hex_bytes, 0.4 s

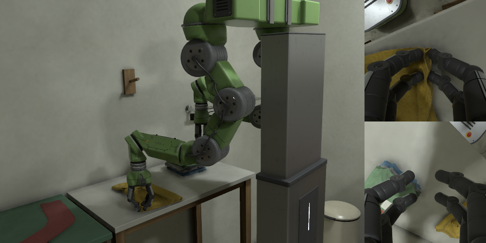R 77 399 1503, 0 100 0, -18 0 -98, 27, tips 18 -21 146, 18 21 146, -18 21 147, -18 -21 147. L -182 564 1209, 0 100 0, -96 0 -29, 6, tips 19 11 147, 18 -10 146, -18 -9 146, -18 11 147. Base. Camera 579, -1 20 98, 100 4 0

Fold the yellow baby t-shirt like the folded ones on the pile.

800800800800800800CA28008008008008008008008008008008008008087F27FB800800800FFF8007A780280084B7FF80084E8018007C2806800800800
